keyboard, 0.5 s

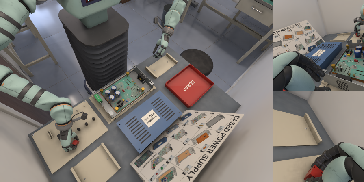R -227 710 97, 18 98 -4, -20 0 -98, 19, tips 13 23 105, 18 54 106, 3 54 106. L 151 579 554, -45 86 -23, -14 18 97, 20, tips 13 -23 104, 18 -56 105, 4 -55 106. Base. Camera 731, 7 88 48, 100 -8 0

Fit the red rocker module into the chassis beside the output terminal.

R> x17 thumb 1 14 -5 index 0 -8 -4 middle 0 0 -2 L> x1
